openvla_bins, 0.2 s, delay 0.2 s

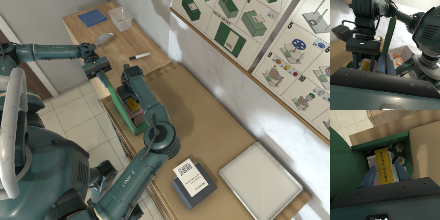R -157 -52 900, -19 35 92, 83 -43 34, 52. L -241 -110 812, 55 75 -36, -83 48 -27, 2. Base. Camera 815, 2 -53 -85

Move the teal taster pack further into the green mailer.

149 140 110 128 128 128 121 128 128 128 128 128 128 0 128 128 128
